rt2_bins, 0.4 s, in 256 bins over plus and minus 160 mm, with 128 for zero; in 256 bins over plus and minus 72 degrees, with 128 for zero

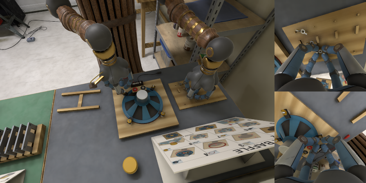R 469 -116 92, 2 12 -99, -95 30 2, 17, tips 0 -18 179, 18 0 179, 0 18 178, -18 0 179. L 618 220 28, 0 0 -100, -35 94 0, 21, tips 0 20 179, 21 0 179, 0 -20 179, -21 0 179. Base. Camera 860 -173 621, -53 18 -83, 39 92 -4

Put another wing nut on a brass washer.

0 128 128 128 128 128 128 233 128 128 128 128 128 128 128 128 128 128 128 128 129 128 126 128 128 128 238 128 125 128 125 128 128 128 132 128 131 128 128 128 128 128
